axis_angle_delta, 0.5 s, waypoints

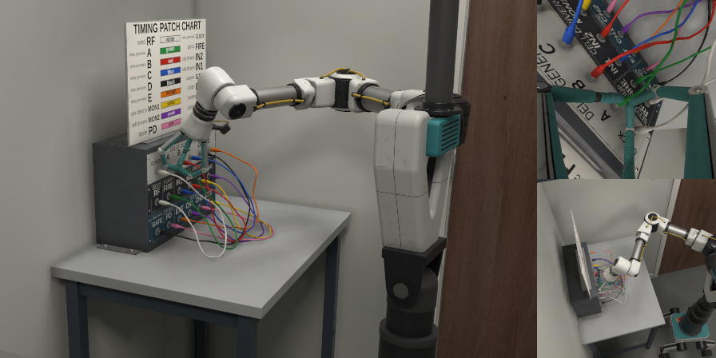R 713 -118 184, 50 -5 -87, -45 84 -30, 6, tips 0 -11 166, 6 7 166, -3 8 166. Base. Camera -415 1269 656, 50 -83 -26, -85 -52 2

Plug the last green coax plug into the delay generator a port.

position: 1.3 0.7 0.2; rotation: 0.02 -0.10 1.00 0.4; gripper: 2.0; thumb: 0.0 2.3 -1.6; index: -2.2 -1.7 -1.9; middle: 1.9 -1.7 -1.8
base: 0.0 0.0 0.0
